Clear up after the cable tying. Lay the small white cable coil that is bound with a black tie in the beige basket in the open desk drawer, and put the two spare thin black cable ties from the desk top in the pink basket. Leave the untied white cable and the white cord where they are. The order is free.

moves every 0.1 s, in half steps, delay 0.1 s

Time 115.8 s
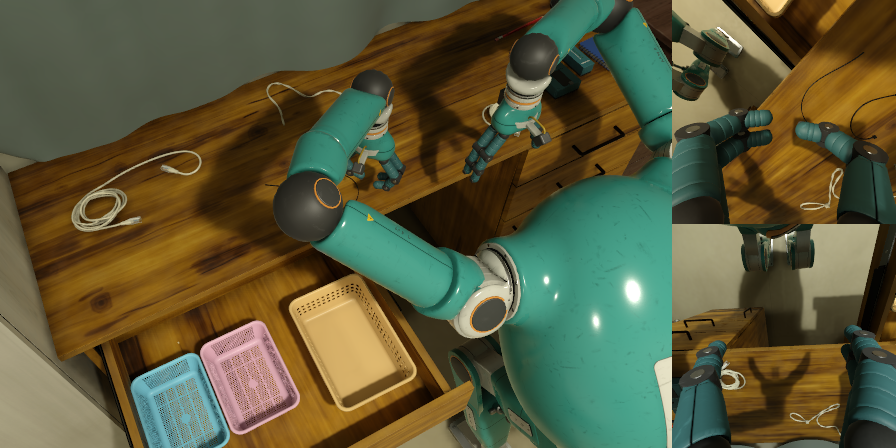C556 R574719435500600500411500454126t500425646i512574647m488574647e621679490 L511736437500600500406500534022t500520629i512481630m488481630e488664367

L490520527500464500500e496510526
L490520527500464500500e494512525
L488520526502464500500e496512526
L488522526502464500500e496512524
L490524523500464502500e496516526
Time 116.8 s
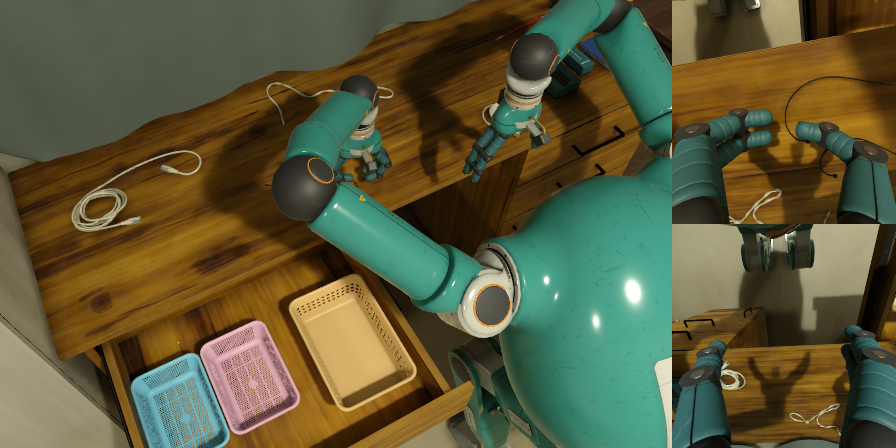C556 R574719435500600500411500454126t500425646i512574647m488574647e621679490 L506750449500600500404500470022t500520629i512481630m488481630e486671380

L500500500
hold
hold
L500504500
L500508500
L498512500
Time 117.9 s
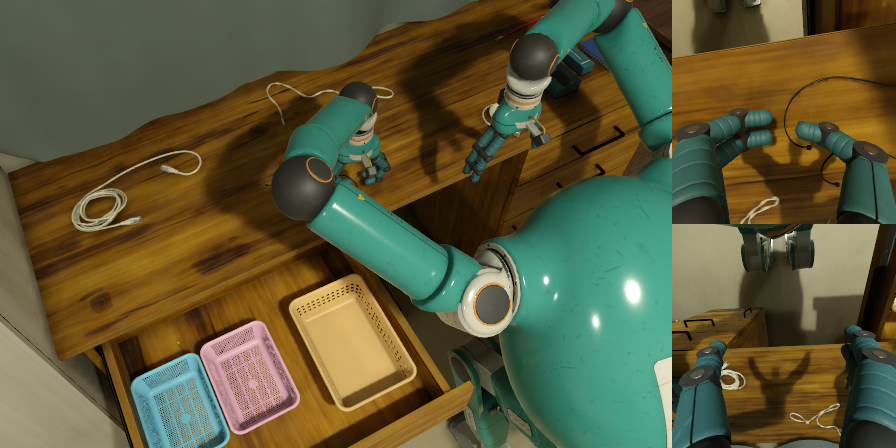C556 R574719435500600500411500454126t500425646i512574647m488574647e621679490 L506753449500600501405500470022t500520629i512481630m488481630e486672381

L500512500
L500510500
L500510500
L500510500
L500510500
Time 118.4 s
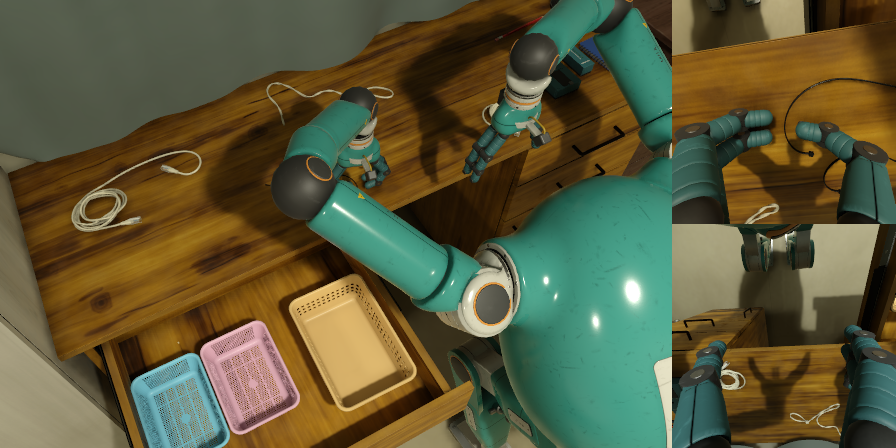C556 R574719435500600500411500454126t500425646i512574647m488574647e621679490 L506756449500600501405500470022t500520629i512481630m488481630e486673382

L500510500e492512501
L500510500e490516500
L498510500e492512501
L500500500e502498500
Li500500501m500500501
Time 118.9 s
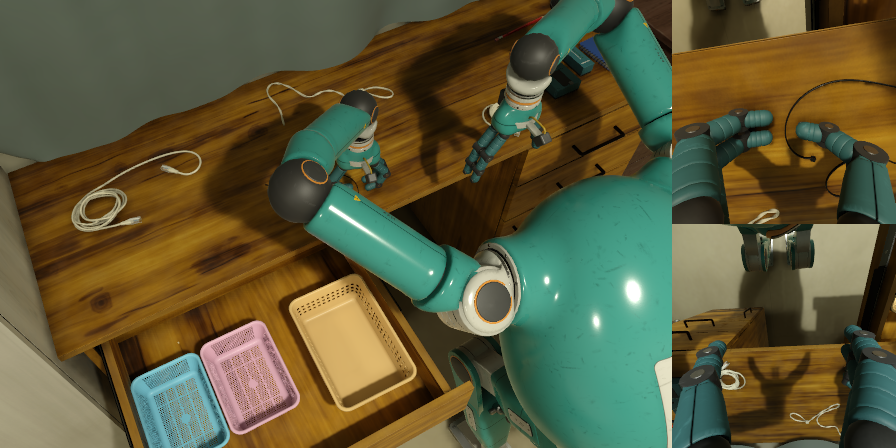C556 R574719435500600500411500454126t500425646i512574647m488574647e621679490 L506758449500600501405500470022t500520629i512481630m488481630e484675382

Lt500500501
hold
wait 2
Lt500495500i500505500m500505500
L498502500
Li500505500m500505500
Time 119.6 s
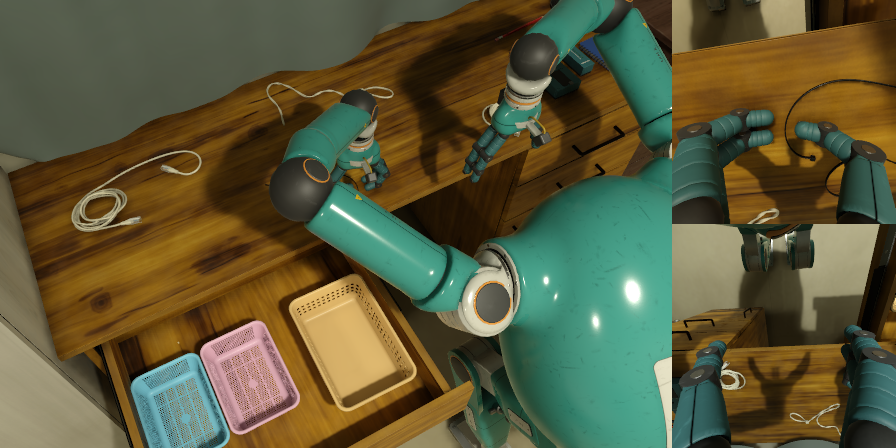C556 R574719435500600500411500454126t500425646i512574647m488574647e621679490 L506758449500600501405500470018t500518630i512483631m488483631e485674383

Lt500497500i500505500m500505500
Lt500497500i500505500m500505500
Lt500497500i500505500m500505500
Lt500496500i500505500m500505500
Lt500496500i500505500m500505500
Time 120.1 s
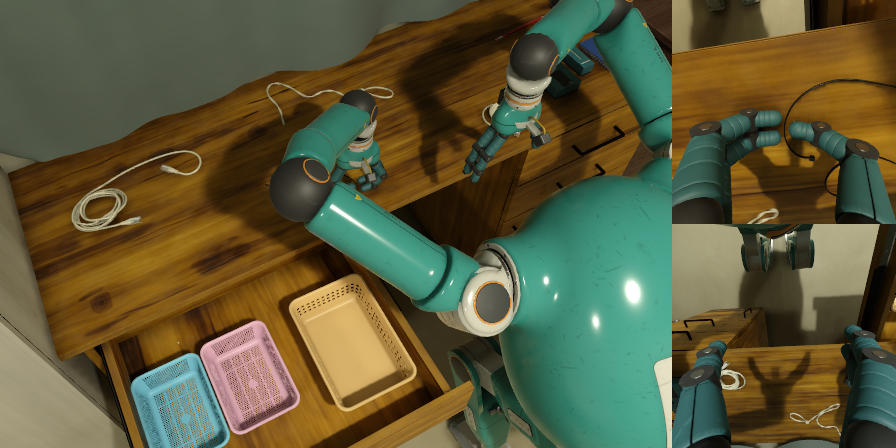C556 R574719435500600500411500454126t500425646i512574647m488574647e621679490 L506758449500600501405500470006t500513629i512491630m488491630e485674382

Lt500496500i500505500m500505500
L500504500t500496500
Lt500496500
L500502498t500496500i500504500m500504500
Lt500496500i500504500
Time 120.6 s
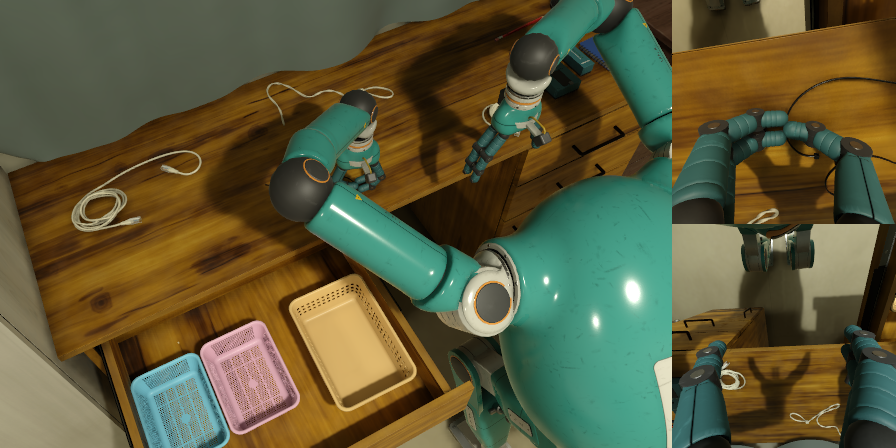C556 R574719435500600500411500454126t500425646i512574647m488574647e621679490 L506758449500600501405500470000t500508629i512496630m488495630e485674383

Lt500500499i500501500m500501500
Lt500497498i500502498m500502498
Lt500496497i500503498m500503498
L500502500
hold
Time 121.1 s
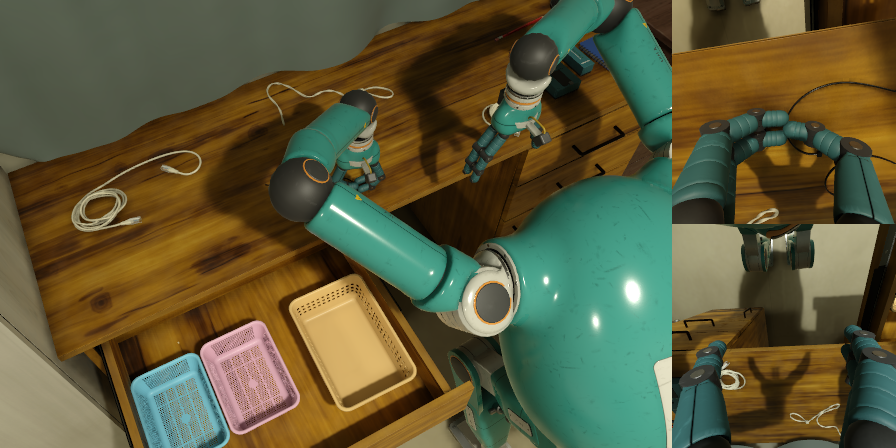C556 R574719435500600500411500454126t500425646i512574647m488574647e621679490 L506758449500600501405500470000t500508630i512496631m488496631e485674382

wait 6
L500504500
hold
L500502500
hold
hold
L500494500
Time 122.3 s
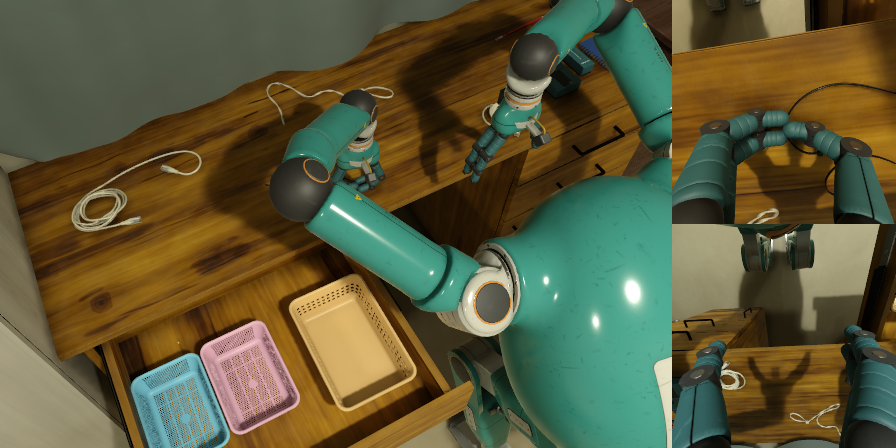C556 R574719435500600500411500454126t500425646i512574647m488574647e621679490 L506758449500600501405500470000t500508630i512496631m488496631e485674382

L500486500
L500482500
L500482502
L500482502
L500482500
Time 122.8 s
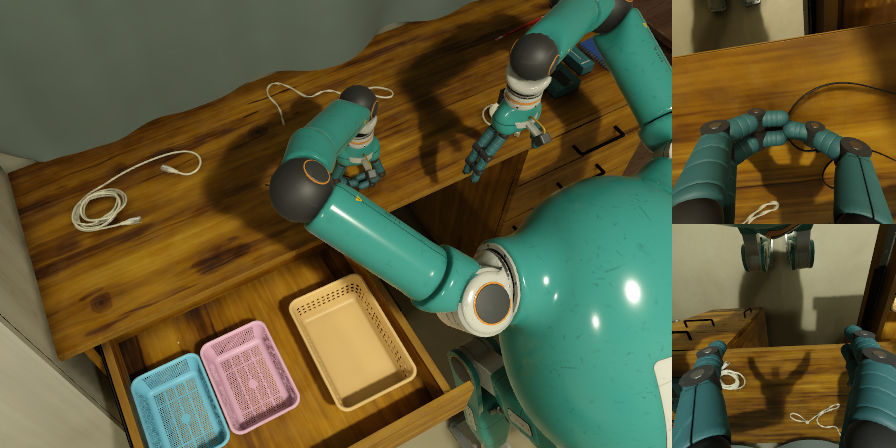C556 R574719435500600500411500454126t500425646i512574647m488574647e621679490 L506754449500600501405500470000t500508630i512496631m488496631e485673381

L500482500
L500482500
L500482500
L500482502
hold
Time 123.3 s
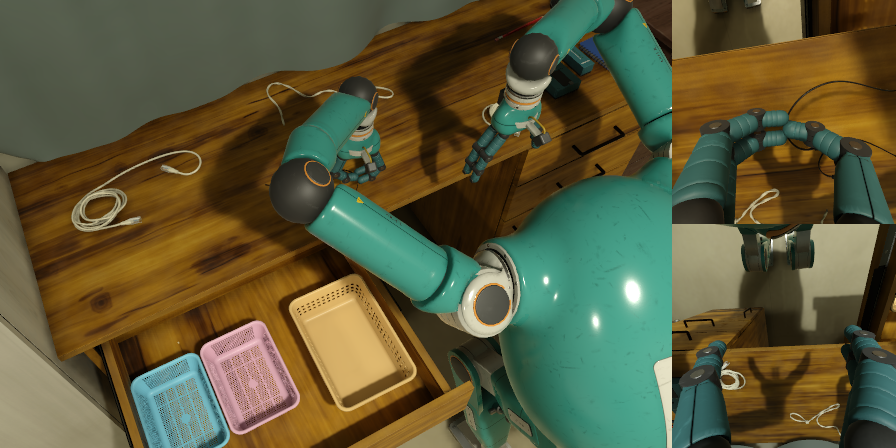C556 R574719435500600500411500454126t500425646i512574647m488574647e621679490 L506749449500600501405500470000t500508630i512496631m488496631e485672380

L500496500
hold
hold
L498490500
L496478499
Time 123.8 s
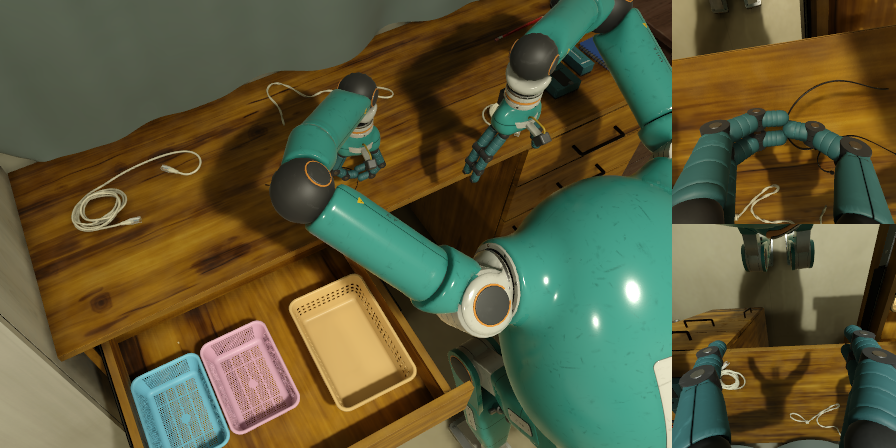C556 R574719435500600500411500454126t500425646i512574647m488574647e621679490 L506748449500600501405500470000t500508630i512496631m488496631e485672380

L498472500
L498474500
L496476499
L494474497
L492474497
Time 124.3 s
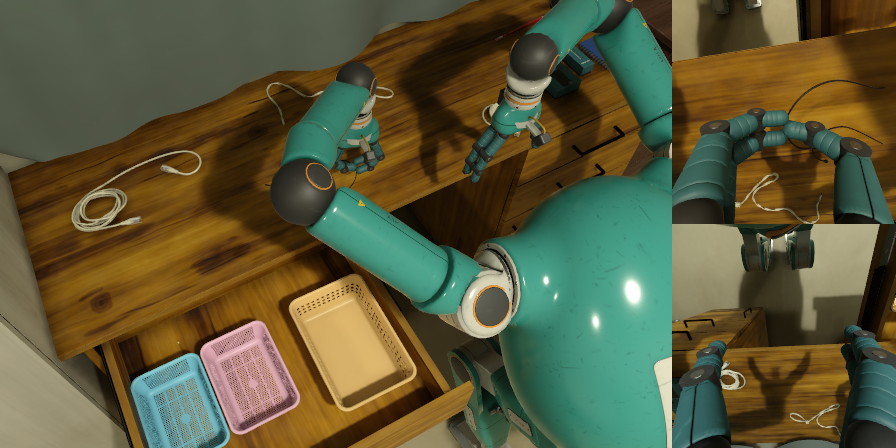C556 R574719435500600500411500454126t500425646i512574647m488574647e621679490 L505741449500600501405500470000t500508630i512496631m488496631e486670378

L491474495498502500500
L489476492498506500500
L485476490500512500500e490508486
L481474489500514500500
L480474487500514500500
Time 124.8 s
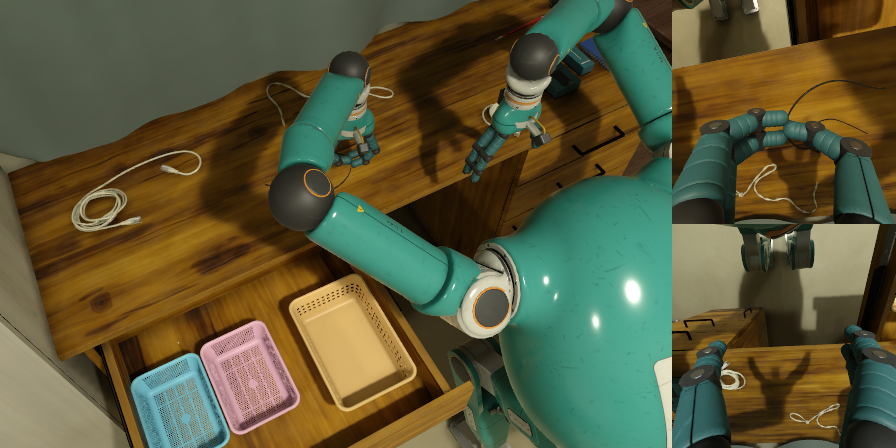C556 R574719435500600500411500454126t500425646i512574647m488574647e621679490 L502734447500600500403500475000t500508630i512496631m488496631e485670375

L480476487498514500500
L482478487498512502500
L489486492500508500500
hold
hold
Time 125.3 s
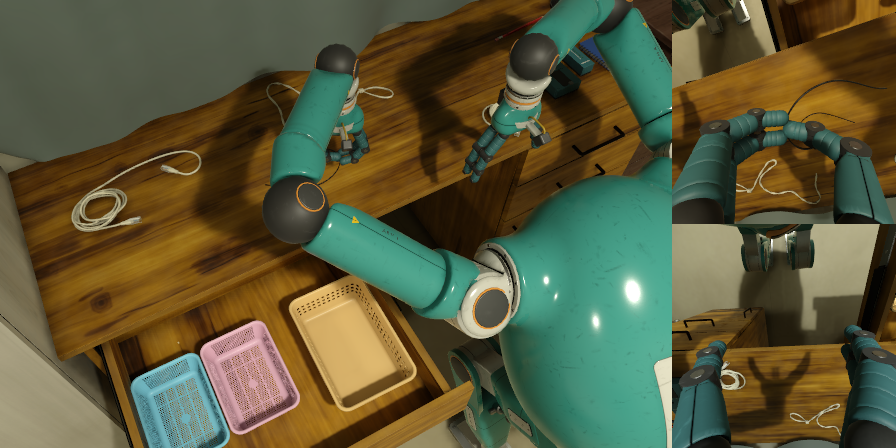C556 R574719435500600500411500454126t500425646i512574647m488574647e621679490 L497728444500600500401500486000t500508630i512496631m488496631e483671371

hold
L477502476500510502500
L453504450500520502500
L446504441500524500500
L446504443498524500500
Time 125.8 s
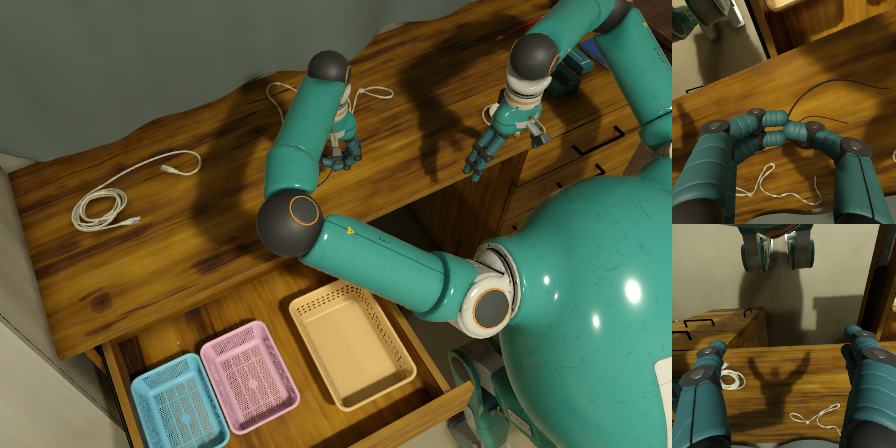C556 R574719435500600500411500454126t500425646i512574647m488574647e621679490 L492728438500600500400500494000t500508630i512496631m488496631e481674365

L446502445498524500500
L446504443500526500500
L448504442500526500500
L450504440498524502500
L454504441498522502500
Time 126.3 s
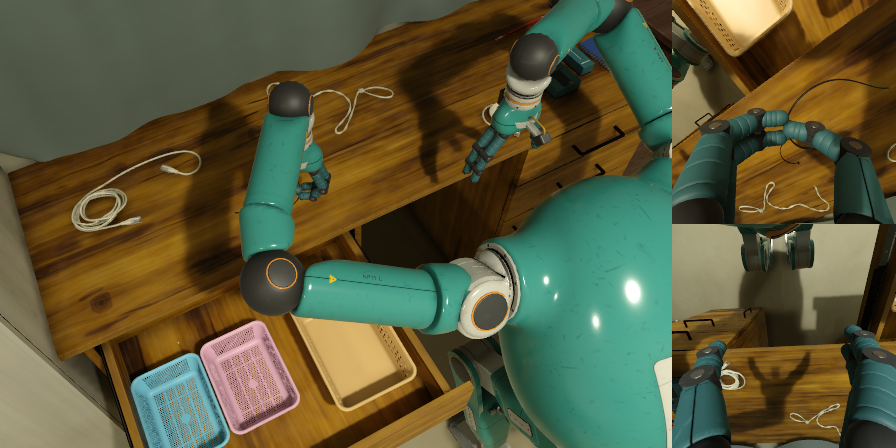C556 R574719435500600500411500454126t500425646i512574647m488574647e621679490 L478730422500600500402500518000t500508630i512496631m488496631e475687349

L457506439500524502500
L461506435500524502500
L466506432498524500500e501556456
L470508431496524499500e507540453
L472510431496524499500e516516448
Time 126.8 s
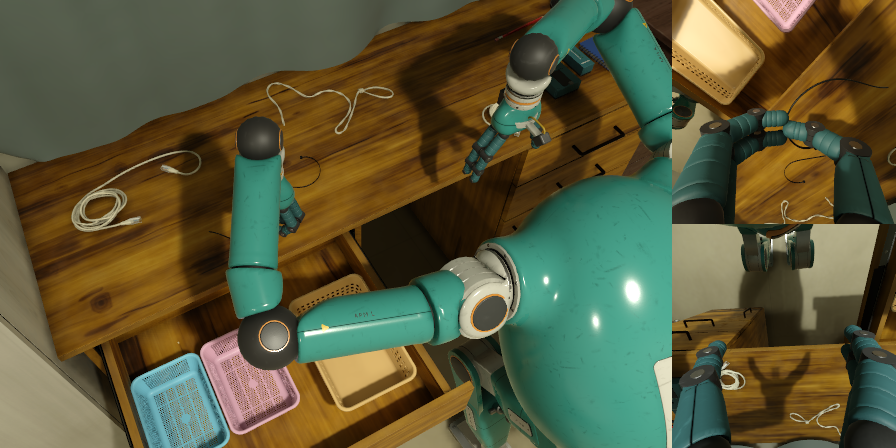C556 R574719435500600500411500454126t500425646i512574647m488574647e621679490 L466732404500600500409500541000t500508630i512496631m488496631e473704336

L476508430496526497500e523500441
L479508424496526497500e525502441
R500498500 L483508423496526497500e530500438
L488512419496528497500e534498438
L490512418496528497500e538502437
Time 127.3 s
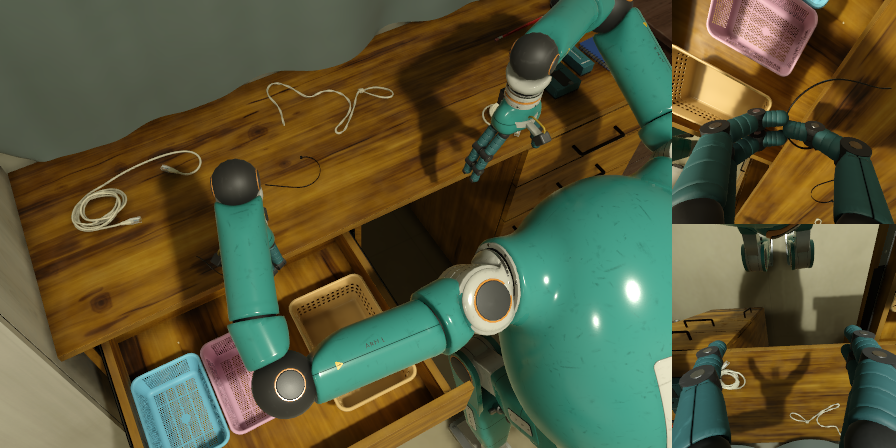C556 R574719435500600500411500454126t500425646i512574647m488574647e621679490 L460734384502600498421503561000t500508630i512496631m488496631e480707320

L490512416496528497500e542500438
L492512416496526497500e547484440
L492512418496526497500e553470441
L494516422494528497500e555468446
L496520431494528497500e549470457
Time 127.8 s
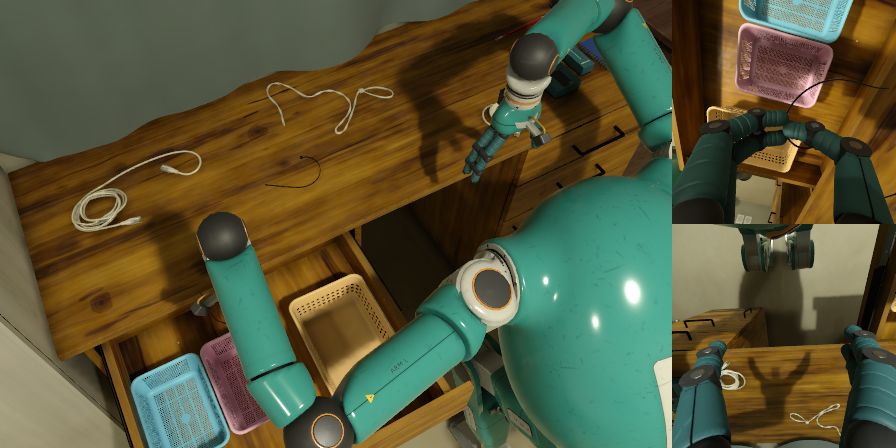C556 R574719435500600500411500454126t500425646i512574647m488574647e621679490 L458738360503600495440506580000t500508630i512496631m488496631e492704303

L499528441494522497500e539482467
L500534449492516497500
L502540462491512495500
L502546470491510495500
L504550476490510497500
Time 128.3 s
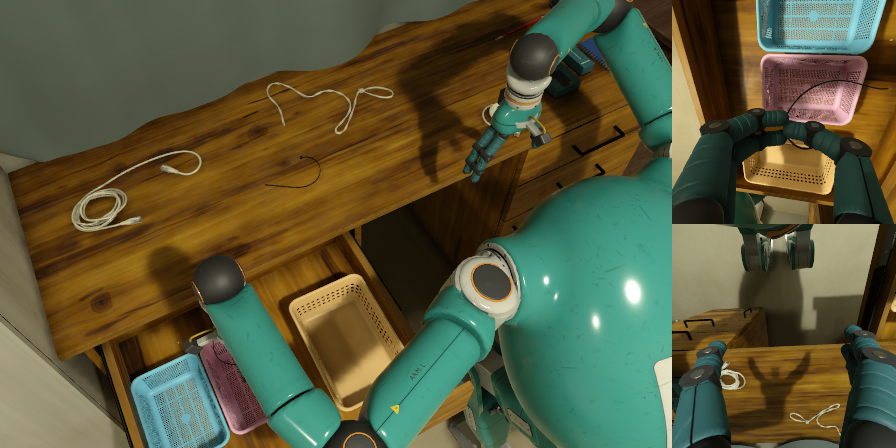C556 R574719435500600500411500454126t500425646i512574647m488574647e621679490 L458746345505599488456513589000t500508630i512496631m488496631e502700295

L505548479490510497500
L504530486492508497500
hold
L500502500500500500500
L500500500
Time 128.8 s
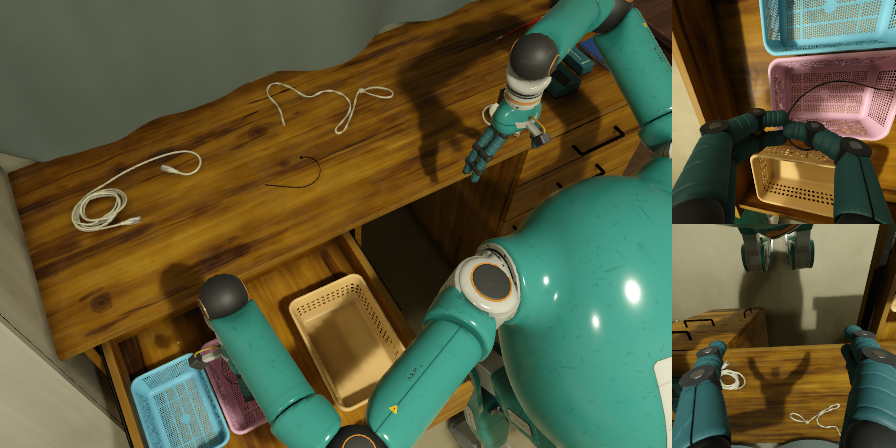C556 R574719435500600500411500454126t500425646i512574647m488574647e621679490 L459756340507598481464520591000t500508630i512496631m488496631e503701294

hold
hold
L500502500
L498518502498500500500
L495536503494500497500
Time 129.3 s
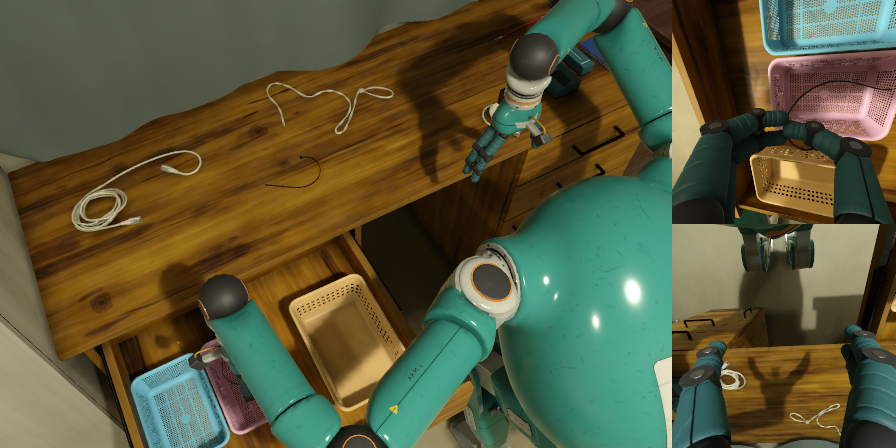C556 R574719435500600500411500454126t500425646i512574647m488574647e621679490 L459756340507598481463520591000t500508630i512496631m488496631e503702294

L495544503494500497500
L495544503494500497500
L496540501494500497500
L495538503496500497500
L498534502498500500500
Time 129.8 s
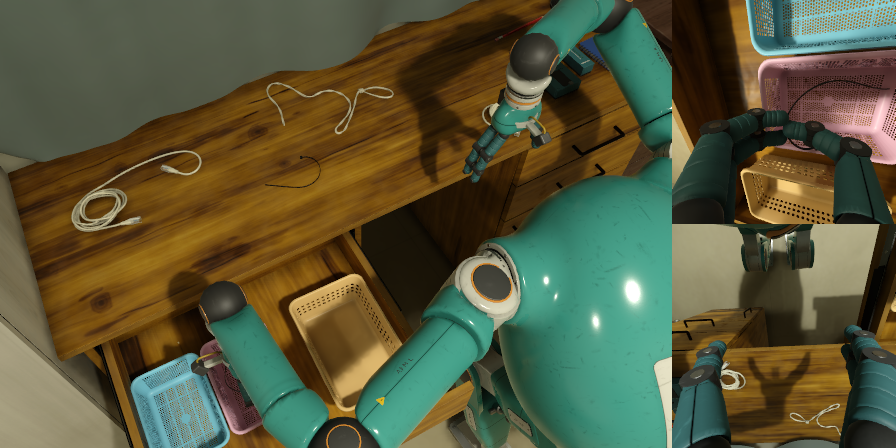C556 R574719435500600500411500454126t500425646i512574647m488574647e621679490 L458767341510597476464526590000t500508630i512496631m488496631e499703297

L498530500
L500526500
L500522502500500500500
L500520502
L500522500
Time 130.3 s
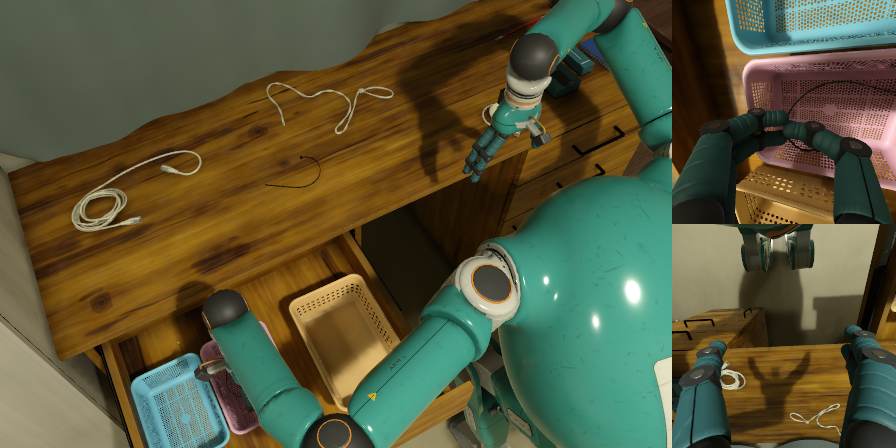C556 R574719435500600500411500454126t500425646i512574647m488574647e621679490 L457775341510596475464527589000t500508630i512496631m488496631e497704298

L500522498
L500520498
L500512500
hold
hold
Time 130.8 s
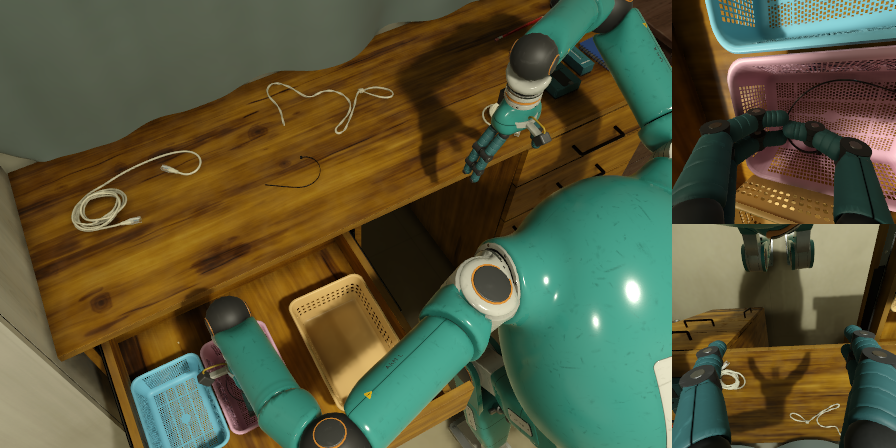C556 R574719435500600500411500454126t500425646i512574647m488574647e621679490 L457781341510596475464527589000t500508630i512496631m488496631e496705299

hold
Lt500500499i500499499m500499499
Lt500507500i500491500m500491500
Lt500512500i500486500m500486500
Lt500511501i500487500m500487500
Lt500507500
